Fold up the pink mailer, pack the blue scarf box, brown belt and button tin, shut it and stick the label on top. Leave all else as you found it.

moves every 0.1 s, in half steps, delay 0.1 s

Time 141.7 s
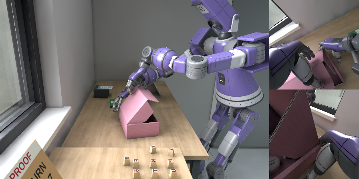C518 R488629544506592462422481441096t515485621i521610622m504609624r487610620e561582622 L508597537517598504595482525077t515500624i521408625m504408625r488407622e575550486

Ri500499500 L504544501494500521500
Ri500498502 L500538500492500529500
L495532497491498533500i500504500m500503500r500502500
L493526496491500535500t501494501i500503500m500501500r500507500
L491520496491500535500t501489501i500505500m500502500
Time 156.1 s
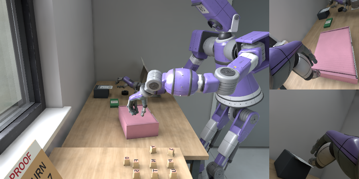C518 R468617632419545538459411520023t515528625i521568626m504564625r487568622e589602621 L508605483505600506575500433021t515471625i521434625m504435625r488434621e595555454

R482524498501510504500
R484524499502510502500
R490516498502506500500
hold
hold
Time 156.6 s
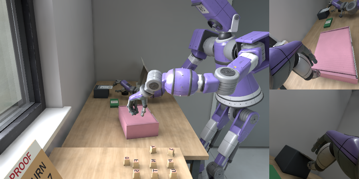C518 R465622632421543545463409521031t515524625i521570625m504570625r487571622e582600617 L508606483505600506575500433021t515471625i521434625m504435625r488434621e595555454

hold
R488500508
R477500514
R472500517
R474502515
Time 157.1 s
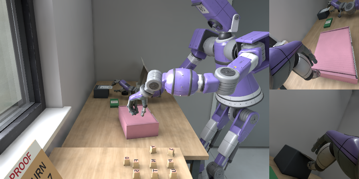C518 R461622635421543545463410521032t515524625i521570625m504570625r487571622e578598617 L508605483505600506575500433021t515471625i521434625m504435625r488434621e595555454

R473500515
R474500515
R484500509
hold
hold
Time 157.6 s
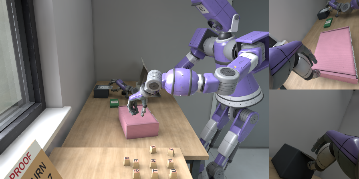C518 R456622637421543545463410521032t515524625i521570625m504570625r487571622e571594616 L508605483505600506575500433021t515471625i521434625m504435625r488434621e595555454

Rt500504500i500498500m500498500r500496500
Rt500506500i500496500m500496500r500494500
Rt500506500i500496500m500496500
Rt500506500i500496500m500496500r500494500
Rt500505500i500496500m500496500r500494500
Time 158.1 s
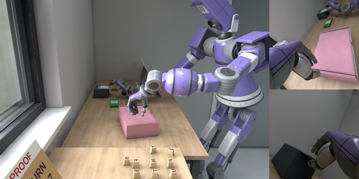C518 R456622637421543545463410521021t515530625i521566625m504566625r487565622e571594616 L509605483505600506575500433021t515471625i521434625m504435625r488434621e595555454

Rt500505500i500496500m500496500r500494500
Rt500505500i500496500m500496500r500494499
Rt500505500i500496500m500496500r500494499
Rt500505499i500496500m500496500r500494500
Rt500505500i500495500m500496500r500495500
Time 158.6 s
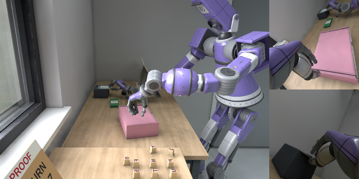C518 R456622637421543545463410521006t516538624i521559625m504560625r487554622e571594616 L509605483505600506575500433021t515471625i521434625m504435625r488434621e595555454

Rt499505500i500495500m500495500r500496500
Ri500495500m500495500
Rt500504500i500495500m500495500
R500500502t500502499i500494500m500495500
Rt500507498i500497499m500499500
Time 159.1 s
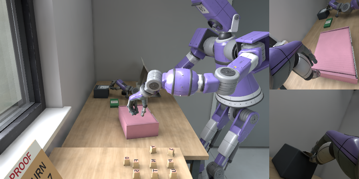C518 R456622637421543545463410521000t515539625i521554626m504553626r487551622e571594616 L509605483505600507575500433021t515471625i521434625m504435625r488434621e595555454

Rt501518493i499492496m500497498r501498499
Rt503528487i499487493m500495496r501497499
Rt503530485i499485493m500493496r501496498
Rt503527487i499483493m501492496
R500504500500500500500i498483492
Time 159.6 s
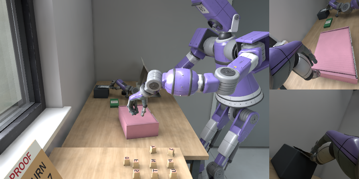C518 R456622638421542545463409521000t516544624i524554626m504554625r488550621e571594616 L509605483505600506575500433021t515471625i521434625m504435625r488434621e595555454

Ri496483492r500498499
R498506498m500491496
hold
hold
hold
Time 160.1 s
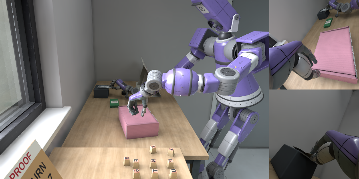C518 R456621637421542545464409520000t514544624i522554625m504554625r488550621e571594615 L509606482505600507575500433021t515471625i521434625m504435625r488434621e595555454

hold
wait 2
R500498500
R500490500t505525488
R500484500
R498476500
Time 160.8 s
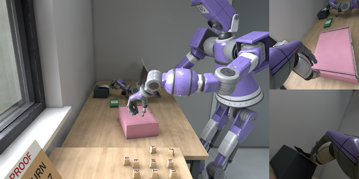C518 R456620637421542545463409521000t514544624i521553625m504554625r488549620e572594617 L508606483506600507575500433021t515471625i521434625m504435625r488434621e595555454

R496466497
R498460498t505521491i498485494m501494497
R499454494t505515494i498488495m501496498r500501501
R502450492
R502444490t506516493i500487494
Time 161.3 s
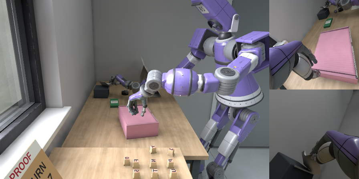C518 R455610636421543545463410521000t514545623i520554625m504552624r488549620e576596618 L509605483505600507575500433021t515471625i521434625m504435625r488434621e595555454

R504446491r500499500
R504466493t506517493i500486494
R500488498t505518492m500495497
Rr500499500e500502492
Rt506518492i499485493
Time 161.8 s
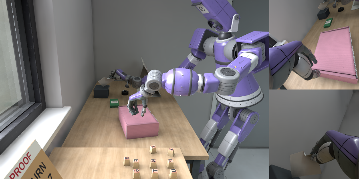C518 R456601635421543545463409521000t514546623i521554625m504552624r488548621e577598617 L509605483505600507575500433021t515471625i521434625m504435625r488434621e595555454

Rt506519491
R500496498i499484493r500499499
R501478494t506520491
R505460485t507521490m500494497
R510456471502498500500i501483492
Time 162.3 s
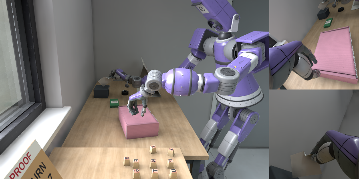C518 R456598634421542545463409521000t513545623i519554625m504552624r488547620e578598615 L508605483506600506575500433021t515471625i521434625m504435625r488434621e595555454

R517464457506494499500t507522490
R525476438511488498500i500482492
R535486419515484499500t506522489
R539492406516482499500
R542494404517482497500t505520490i494485492m501493496
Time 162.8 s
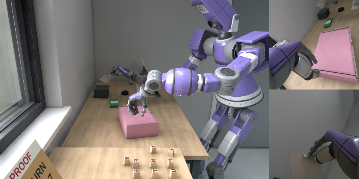C518 R463590618418540541461409509000t515548623i526550624m503552624r488547620e586603612 L509605483506600507575500433021t515471625i521434625m504435625r488434621e595555454

R543496400517480497500
R543496399519480498500
R541496400519480498500t511519491i500486493m502489494
R540496404517480497500
R542498404516482499500t514520491m502487493e522508494
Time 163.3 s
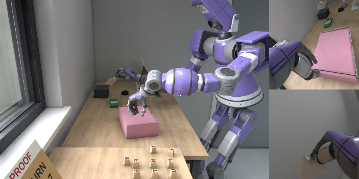C518 R474589590412536532459410486000t510548622i518550624m504555625r488547620e595607609 L509605483506600506575500433021t515471625i521434625m504435625r488434621e595555454

R544500405516482499500
R543500409517482497500
R543502411517480497500
R543506411515480497500e508502500
R545506411515482499500t514520491e496498509
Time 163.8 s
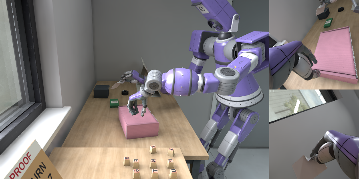C518 R486589564408533522461415466000t511548622i519550624m506555625r488547620e599609607 L509605483505600506575500433021t515471625i521434625m504435625r488434621e595555454

R544508413516482499500e495498503
R544508413517482497500e500500490
R545508411515482497500t515520490i501487494m499486492e499500485
R544508413515482497500e483496494
R544508415515482497500e481496492
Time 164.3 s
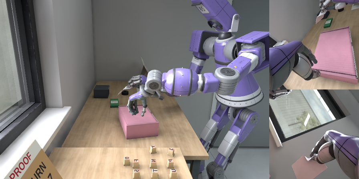C518 R498591540406533511467422448000t514548622i524549624m505554625r488547620e597608605 L509605483505600506575500433021t515471625i521434625m504435625r488434621e595555454

R544508415515482497500t510518491i493486492e485498483
R547508411515482497500i492485492m501491495e473494484
R541508420515484499500e473494484
R524506452511490498500
R509502484
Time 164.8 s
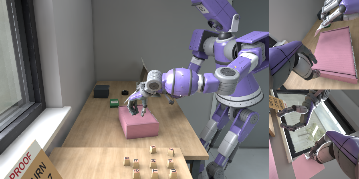C518 R509593517406533502474431433000t515549622i523551625m504552624r488547620e592607600 L509606483506600506575500433021t515471625i521434625m504435625r488434621e595555454

R500498498500498500500
hold
hold
R499510506498486500500 L488502518498500502500e490492508
R500522510498470500500 L478504536495500505500
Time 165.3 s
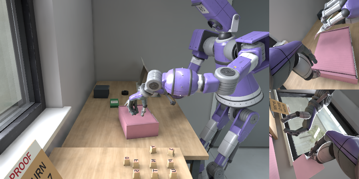C518 R510593516406534500475431432000t515549622i523551625m504552624r488547620e592607603 L508606483505600506575500434021t515471625i521434625m504435625r488434621e594555454

R499528514496464499500 L474504548493502507500
R500526512496464497500 L474504548493502507500
R498524508496466497500 L475504544493502507500
R498524508496468499500 L476504540493502505500
R501520506498480500500 L485502525495500503500
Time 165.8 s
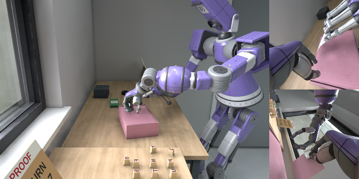C518 R510601518412534467499429430000t515549622i523551625m504552624r488547620e591604616 L501607496500600499574500432021t515471625i521434625m504435625r488434621e588554461

R502508502500492498500
hold
Ri496482490m500490494
R498502500 L500502502
R498506500 L498502512500502500500
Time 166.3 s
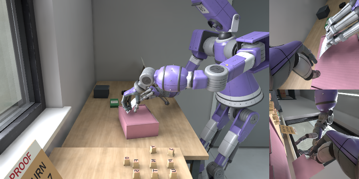C518 R510602518414535464501429430000t514549622i522551625m503551623r488547620e591604616 L500607497499600498574500432021t515471625i521434625m504435625r488434621e588554462

R500514500i498483491m503491495 L493502523500504500500
R502518500e528514481 L492504529500504500500
R504516501498500498500e528512481 L492504531500504500500
R506516501497502495500e523510486 L492508531500504500500
R508516502497502493500t514519491i500484492m500490494e518506493 L491510533500506500500
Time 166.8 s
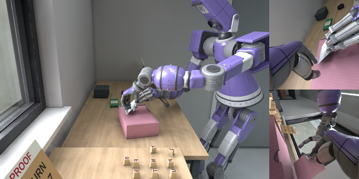C518 R510605519414536464500428430000t512548622i520551624m505553624r488547620e597607612 L498608503499600498572500430021t515471625i521434625m504435625r488434621e585555467

R510516502497502493500e512504500 L491514535500506500500
R510514502496502491500m501488493e507500504 L490514537500506500500
R510516502494502489500e507500504 L491518533500504500500
R510514502494502491500e510502502 L492518529500504500500
R510516502496502491500i501485493m500488494e512504500 L498522522500504500500
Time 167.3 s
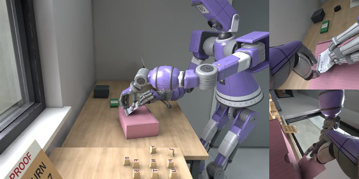C518 R513610519416541464493426433000t511547622i519551624m505554625r488547620e600608612 L496612512499600499568500427021t515471625i521434625m504435625r488434621e581556475

R510516502496502491500e513504498 L498524518
R505512503495502493500e511502498 L500522510
R504510503497500493500t516520490m500486491e509502498 L500522508
R502506500e504500499 L501522504
Re502500498 L502522500500502500500
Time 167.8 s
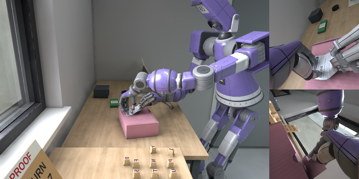C518 R515613520419546463487424436000t510547622i518550624m502554624r488547620e603608612 L495618516499600499567500426021t515471625i521434625m504435625r488434621e580559478

Rt517521490i502486493m504489494e500500500
L500512498500500500500t499500500i500501500
Ri502487494
Ri503488494m502486492 Lm500499500
Rt512516493i502490495m501489494
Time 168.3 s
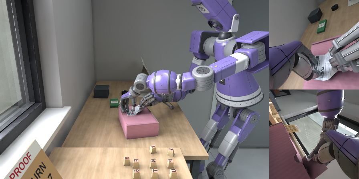C518 R515614519419546463487425436000t510547622i518550624m504555625r488547620e602608612 L495618516499600499566500425022t516472625i521435625m504435625r488434621e580559479

R498496498t504505498i500497499m500496498 Lt498500499
R498492491t497499500i496501500m499501500r500501500
R498488491t498498500i498501500m500502500r500502500
R500490492t499498500i498502500m500502500r500503500 Lt499499500
R497490493t501499500i498502500m500502500r500503500 L503512496
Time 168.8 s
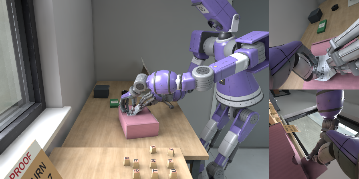C518 R514612518419546463487424436000t508544623i518551624m503556625r488548620e599607613 L495618517498600499566501425022t514472624i521436625m504435625r488434621e580559479

R498492491t502494500i499507500m500506500r500508501 Lt501496500i500502500m500501500
R498490491t505486500i501513501m500511500r500514501 Lt501491498i500504499m500503499
R498492491t507477500i502518501m501514500r500519501 Li500505499
R497494495t508473499i502518501m501515500r500520501 Lt501495499i500503499
Rt506477498i503511500m501509500 Lt500506502i500498501m500498501
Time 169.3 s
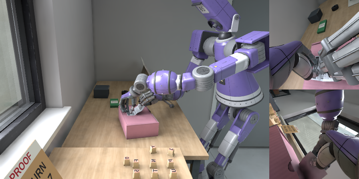C518 R514610516419546463487424436027t514526624i518567625m504569625r488565621e595606614 L495619517498600500566501425012t515464622i521437625m504437624r488434621e580560479

Rm500504500 Li500497501
Rt499501501
Rt497509502i501501500 Lt500506501i500497501
Lt500506501
Lt500507501
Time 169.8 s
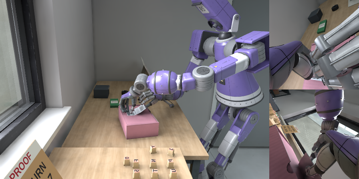C518 R514609516419546463487424436044t515516624i521575625m504576625r488575621e595606614 L495618517498600500566501425018t515469624i521436625m504435625r488434621e580560479

Li501497501
Lt499506501i501496501m500499501
R500502500 Lt499506501
R509502504
R522502511 Li500496501m500498500
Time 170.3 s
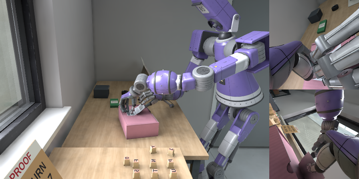C518 R515609517419546463487424436042t515518624i521575625m504576625r488575621e596606614 L495618516498600499567501425021t515472624i521436625m504435625r488434621e580559479

R529502518498502500500
R527500526498504498500t500498500i500502500m500502500r500502500e521498529
R517490538497506493500t500493500i500508500m500508500r500508500
R506480552494508489500t500487500i500513500m500513500r500513500 Li500496501
R497470567491512484500t500487500i500513500m500513500r500514500
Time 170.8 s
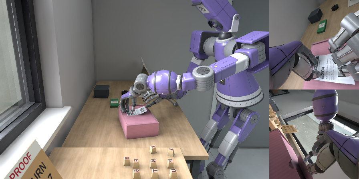C518 R521607526420549465480423439055t515512624i521582625m504582625r488582622e600605624 L495618516498600499566501425023t515472624i521435625m504433625r488434621e580560479

R488462579489516482500 Lm500501500
R484460587488518479500
R482458588488518479500t500498500e490458567 Li500495501
R483456586488518479500e488454567
R483456586488520479500e491452564 Lt499503501m500501500
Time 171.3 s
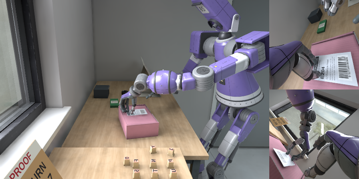C518 R518598547424559471460423450072t515503624i521591625m504591625r488592621e597594642 L495618516498600499566501425023t515472624i521435625m504434625r488434621e580559479

R488470561493514486500
R493488525497506495500
Lm500502500
hold
Li501496501
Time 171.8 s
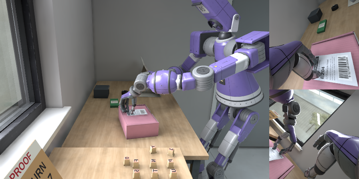C518 R516593557427563473450425458073t515503624i521591625m504591625r488592621e597590647 L495618516498600499566500425023t515472625i521435625m504434626r488434621e580559479

R498500500 Lm500502499
L503510496
L505500497
L510490500t499503500
L525488505t500500499i500498501m500499500
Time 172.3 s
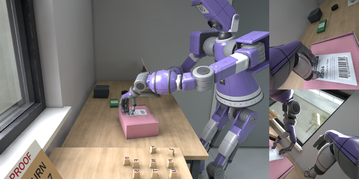C518 R516593557427563473450425458073t515503624i521591625m504591625r488592621e597590647 L496618516499600499567500425026t514475625i522431626m504436625r488434621e581559477

L539490510t501498499i499502499
L543502511t501497499i499504499e523502458
L537508510t500498500
L522516504
L508514502
